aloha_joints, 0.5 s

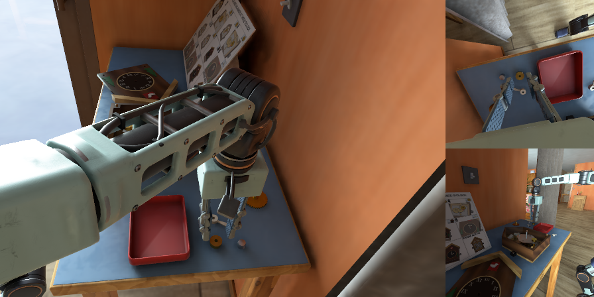R joints 51 82 82 88 -81 82 -47, 582 -88 56, 0 -1 -100, -99 15 0, 34. Torso joints 357. Camera 426 -377 540, 32 68 -66, 94 -32 13
[0.898, 1.424, 1.424, 1.529, -1.419, 1.437, -0.812, 0.25, 0.357]

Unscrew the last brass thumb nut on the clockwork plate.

[0.884, 1.268, 1.502, 1.564, -1.268, 1.513, -0.112, 0.25, 0.358]
